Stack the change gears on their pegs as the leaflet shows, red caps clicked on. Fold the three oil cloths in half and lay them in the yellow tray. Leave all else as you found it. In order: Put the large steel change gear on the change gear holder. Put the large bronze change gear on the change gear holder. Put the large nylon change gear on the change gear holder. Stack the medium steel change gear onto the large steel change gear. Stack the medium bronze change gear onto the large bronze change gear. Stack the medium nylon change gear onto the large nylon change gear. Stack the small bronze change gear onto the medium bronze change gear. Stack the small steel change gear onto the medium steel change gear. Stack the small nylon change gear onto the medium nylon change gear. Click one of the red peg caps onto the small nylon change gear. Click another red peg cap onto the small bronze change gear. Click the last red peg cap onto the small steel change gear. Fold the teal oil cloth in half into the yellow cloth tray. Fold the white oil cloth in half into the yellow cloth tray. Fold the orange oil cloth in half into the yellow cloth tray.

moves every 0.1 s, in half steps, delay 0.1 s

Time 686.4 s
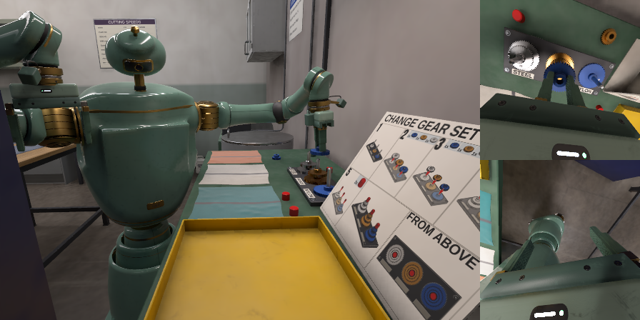C515 R397529390500600500419500441110e337505364 L563551457509600501507501400025e541523519

L498504412498506498500e508486427
L498506428
L499512446
L501516460
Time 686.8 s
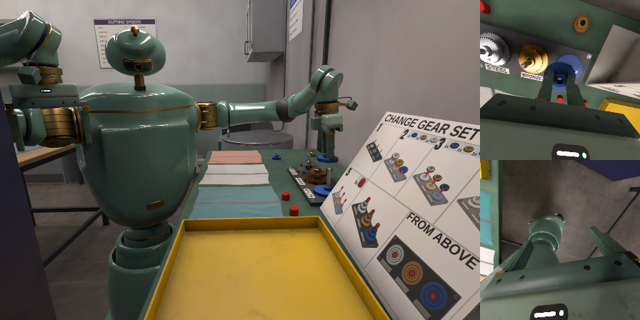C515 R397529390500600500419500441110e337505364 L563552439510599501504501400025e542521505

L500512478
hold
hold
hold
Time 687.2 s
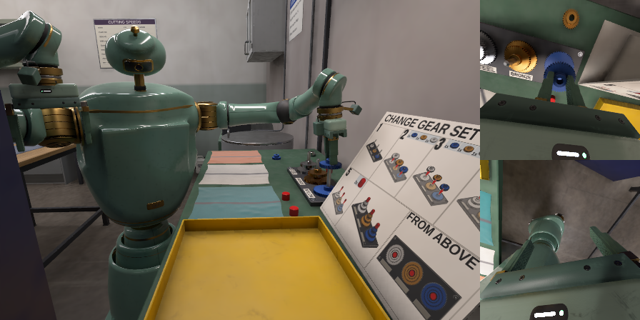C515 R397529390500600500419500441110e337505364 L563554435510599500504500400025e542522502

hold
hold
L498502502
L498506502
L500510502
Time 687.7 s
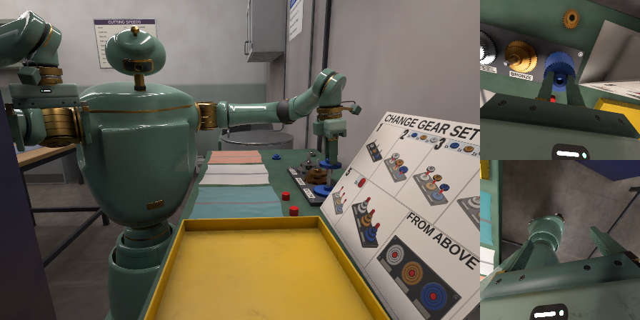C515 R397529390500600500419500441110e337505364 L563554435510599500504500400025e542522503

L500510502
L500510500
L500510500
L500510502
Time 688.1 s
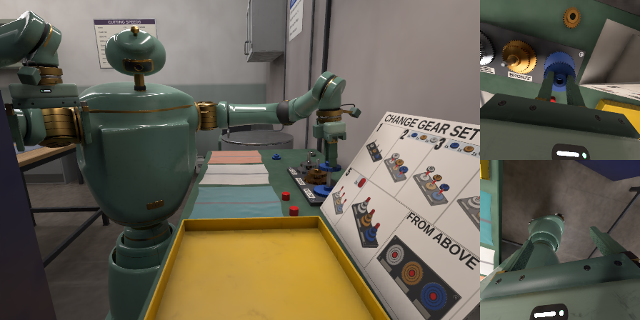C515 R397529390500600500419500441110e337505364 L563557435510599500504500400025e542524503

L498508502
L500506502
L500502502
hold
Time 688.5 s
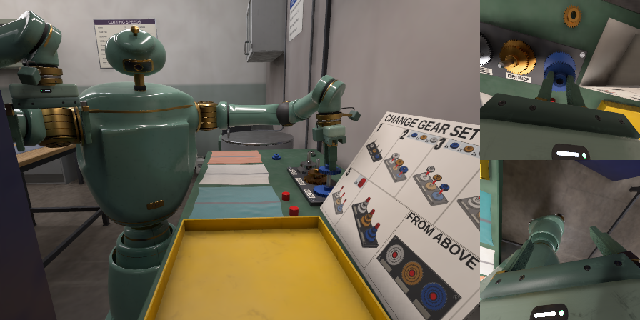C515 R397529390500600500419500441110e337505364 L563558435510599500504500400025e542524503

hold
L500512502
L500526502
L500534502
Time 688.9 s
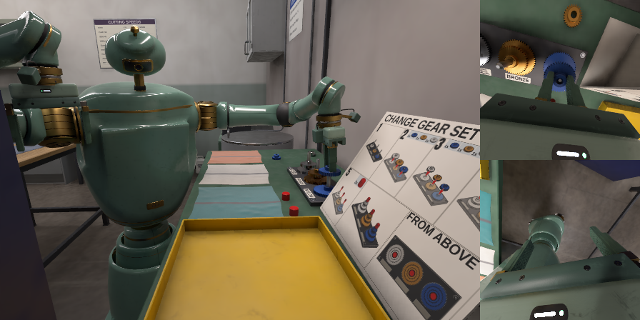C515 R397529390500600500419500441110e337505364 L563561435510599500504500400025e542526504

L500534502
L500530502
L500526502
L500520502
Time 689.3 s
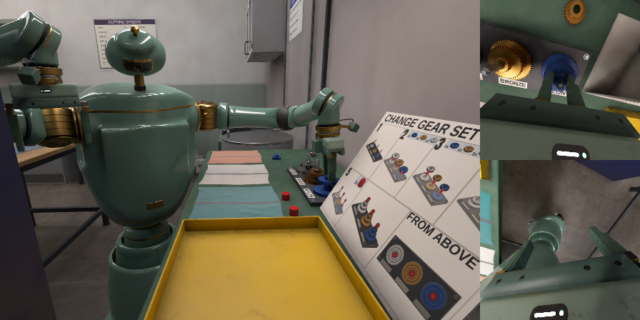C515 R397529390500600500419500441110e337505364 L563568435510599500504500400025e542529504

L500512502
L500506502
hold
hold
L500500502502500500521
